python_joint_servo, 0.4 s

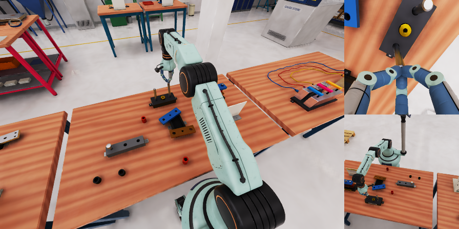R joints 2 56 33 0 86 -2, 682 -25 168, 0 0 -100, 100 -1 0, 0, tips 0 -8 147, 7 4 147, -6 4 147. Torso joints 312. Base. Head -20 52. Camera 40 184 658, 58 -21 -78, -35 -94 0
arm.servo_j([0.039, 0.980, 0.582, 0.007, 1.493, -0.034])
arm.gripper.move(0.000)
arm.move_thumb(0.000, -0.008, 0.147)
arm.move_index(0.007, 0.004, 0.147)
arm.move_middle(-0.006, 0.004, 0.147)
torso.move(0.312)
base.move(0.000, 0.000, 0.000)
head.move(-0.352, 0.901)

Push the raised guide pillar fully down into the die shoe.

arm.servo_j([0.040, 0.948, 0.663, 0.004, 1.447, -0.034])
arm.move_thumb(0.000, -0.003, 0.145)
arm.move_index(0.002, 0.001, 0.144)
arm.move_middle(-0.001, 0.001, 0.144)
